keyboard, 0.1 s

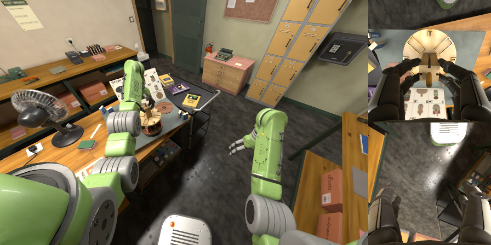R 319 582 307, 0 100 0, -98 0 17, 126, tips 18 -74 147, 18 74 147, -18 74 147, -18 -74 147. L -243 527 596, 0 100 1, -80 1 -60, 31, tips 19 23 146, 18 -25 146, -18 -24 146, -18 23 146. Base. Head 10 48. Camera 793, 0 75 67, 100 0 0

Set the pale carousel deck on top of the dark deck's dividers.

L> x15
